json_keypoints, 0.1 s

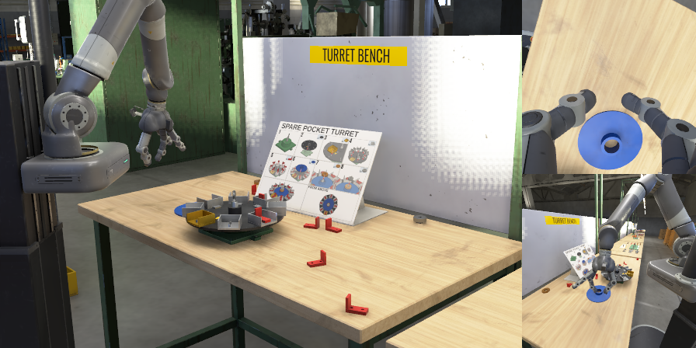R 146 469 1033, -17 18 -97, 45 89 9, 30, tips 0 -28 176, 30 125 157, 0 26 178, -30 122 159. Base. Camera 675 -1547 1450, -8 97 -23, 100 8 -3
{"arm": {"points": [166.6, 446.7, 1149.5, 134.8, 446.2, 1031.1, 157.3, 491.2, 1035.6], "thumb": [0.0, -28.0, 175.7], "index": [30.3, 124.8, 156.9], "middle": [0.0, 25.8, 177.8], "ring": [-30.3, 122.4, 159.1]}, "base": [0.0, 0.0, 0.000]}

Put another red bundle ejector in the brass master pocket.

{"arm": {"points": [211.1, 472.1, 1139.9, 183.1, 469.0, 1020.6, 206.2, 513.6, 1024.6], "thumb": [0.0, -28.0, 175.4], "index": [30.3, 124.8, 157.0], "middle": [0.0, 25.6, 177.8], "ring": [-30.3, 125.1, 156.5]}}
